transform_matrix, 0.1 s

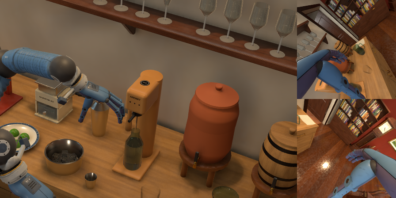R 633 41 533, 0 0 -100, 100 0 0, 116, tips 15 -27 139, 23 111 142, 6 111 142, -11 111 137. L 507 574 461, 10 15 -98, -91 -40 -15, 116, tips 15 27 139, 23 -111 142, 6 -111 142, -11 -112 137. Camera 1155 -649 1512, -30 77 -56, 90 42 10
right matrix: 0.001 1.000 -0.004 0.633 1.000 -0.001 -0.001 0.041 -0.001 -0.004 -1.000 0.533; gripper: 0.116; thumb: 0.015 -0.027 0.139; index: 0.023 0.111 0.142; middle: 0.006 0.111 0.142; ring: -0.011 0.111 0.137
left matrix: 0.412 -0.906 0.098 0.507 -0.906 -0.396 0.150 0.574 -0.097 -0.151 -0.984 0.461; gripper: 0.116; thumb: 0.015 0.027 0.139; index: 0.023 -0.111 0.142; middle: 0.006 -0.111 0.142; ring: -0.011 -0.112 0.137

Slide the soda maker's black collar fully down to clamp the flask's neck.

right matrix: 0.001 1.000 -0.002 0.632 1.000 -0.001 0.000 0.041 0.000 -0.002 -1.000 0.533
left matrix: 0.540 -0.831 0.131 0.511 -0.832 -0.505 0.227 0.583 -0.123 -0.232 -0.965 0.447
